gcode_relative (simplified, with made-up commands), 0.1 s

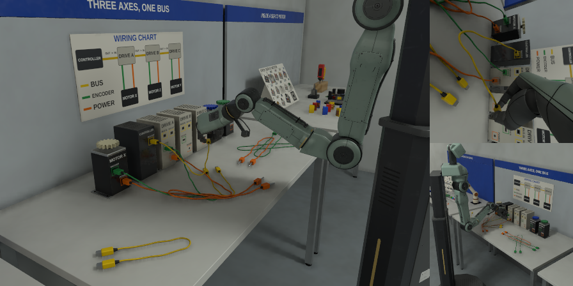R 541 266 111, 63 -28 -73, 40 92 0, 2, tips 20 41 148, 21 71 151, 8 54 76, -13 52 67. Base. Camera -560 838 521, 83 -45 -32, -48 -88 0

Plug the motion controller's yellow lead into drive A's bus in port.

G91 G1 X-2.7 Y14.8 Z11.5 A0.0 B-0.1 C6.8 S0.0
M100 (thumb) 0.0 1.3 -1.1
M100 (index) 0.0 -1.1 -1.1
